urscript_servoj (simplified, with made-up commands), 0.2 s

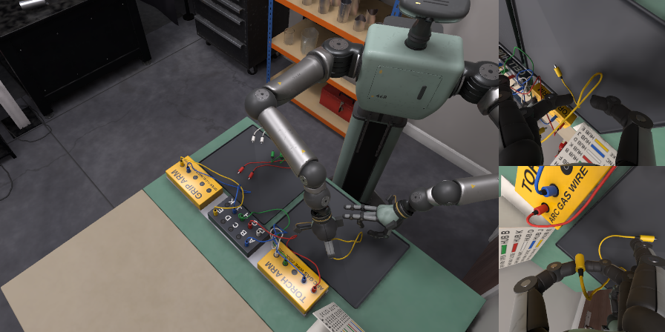R joints 92 38 -98 91 -59 3 -56, 635 -113 132, 23 35 -91, -90 -28 -33, 8, tips 0 -16 128, 23 79 144, 0 10 131, -23 86 142. L joints 79 39 -99 114 -42 -14 59, 500 -5 74, 21 -55 -81, 15 84 -53, 23, tips 0 21 129, 23 -102 129, 0 -20 131, -23 -102 129. Torso joints 807. Base. Camera 1177 -205 1271, -56 -18 -81, -29 96 -1
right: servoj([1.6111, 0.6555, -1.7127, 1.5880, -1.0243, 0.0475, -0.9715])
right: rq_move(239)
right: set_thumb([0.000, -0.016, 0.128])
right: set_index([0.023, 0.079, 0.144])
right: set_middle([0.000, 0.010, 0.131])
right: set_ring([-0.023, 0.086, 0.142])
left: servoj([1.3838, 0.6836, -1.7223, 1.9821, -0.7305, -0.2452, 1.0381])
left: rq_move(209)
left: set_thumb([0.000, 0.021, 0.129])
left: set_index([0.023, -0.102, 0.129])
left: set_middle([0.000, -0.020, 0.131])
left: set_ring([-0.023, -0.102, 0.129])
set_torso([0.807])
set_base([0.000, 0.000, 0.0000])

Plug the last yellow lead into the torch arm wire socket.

right: servoj([1.6264, 0.5950, -1.6943, 1.3716, -1.1454, 0.1534, -0.8086])
right: rq_move(255)
right: set_thumb([0.000, 0.002, 0.117])
right: set_index([0.023, 0.078, 0.145])
right: set_middle([0.000, -0.018, 0.106])
right: set_ring([-0.023, 0.090, 0.139])
left: servoj([1.4767, 0.4730, -1.7718, 1.8640, -0.8605, -0.2037, 0.8838])
left: set_ring([-0.023, -0.103, 0.130])
set_base([0.000, 0.000, -0.0003])
